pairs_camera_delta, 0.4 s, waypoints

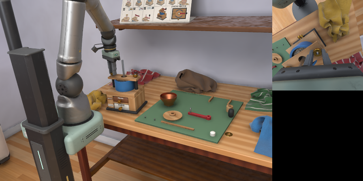R -127 -101 1413, 8 92 39, -59 -27 76, 27. Base. Camera 649, -8 -92 -39

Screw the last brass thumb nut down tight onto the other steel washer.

rotation rx=+1.4 ry=+15.9 rz=+6.7 grip=-27 | base forward=+0 left=+0 turn_left=+0.0
